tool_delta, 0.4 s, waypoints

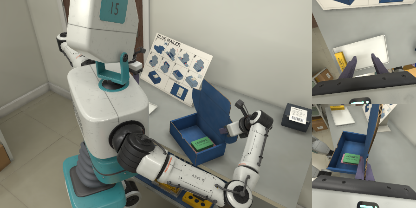R 299 825 881, -28 74 61, 90 -2 44, 2. L -124 837 1222, 1 100 -1, 76 -1 -65, 58. Base. Camera 951, 0 61 79, 100 -1 0

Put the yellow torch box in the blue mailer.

R500500500500500500498 L466410521501500488500 B500500500
